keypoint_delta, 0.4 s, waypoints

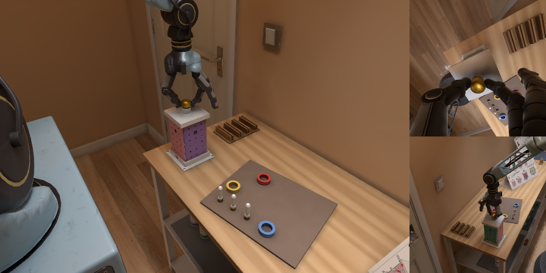R -75 422 814, 0 100 1, 99 0 10, 26, tips 0 -26 175, 30 94 176, 0 24 178, -30 95 176. Base. Camera 1474, -2 57 82, 100 3 0

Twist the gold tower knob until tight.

R500501499521501523480501476t500505499i500501500m500491497r500501500
